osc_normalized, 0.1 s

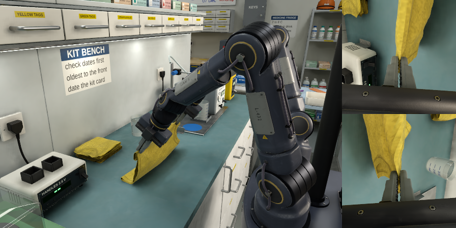R 531 -129 155, 55 2 -84, 84 3 55, 4. L 522 164 154, 55 2 -84, -84 -3 -55, 3. Base. Camera 58 833 567, 44 -84 -33, -89 -46 1

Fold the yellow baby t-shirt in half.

[-0.045, -0.002, -0.039, 0.002, -0.006, 0.000, 0.97, -0.045, 0.000, -0.039, 0.000, 0.000, 0.000, 0.97, 0.000, 0.000, 0.000]
